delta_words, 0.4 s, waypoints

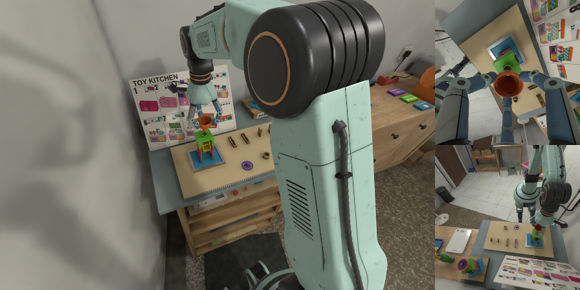R -48 416 513, 0 100 1, 63 -1 78, 46, tips 0 -29 146, 27 16 146, -29 16 146. Camera 634, 0 72 69, 100 0 0

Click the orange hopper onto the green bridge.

R left 4 down 4 tipleft 1 close 14t500528487i466482480m536481480
